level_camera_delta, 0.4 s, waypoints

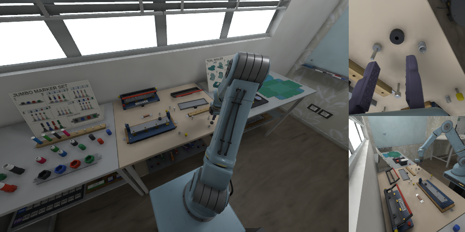R 272 592 556, 0 100 0, 0 0 -100, 38. Head -23 46. Camera 669, 0 72 70, 100 0 0

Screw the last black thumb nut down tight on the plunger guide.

R510557502500484500501 E500500
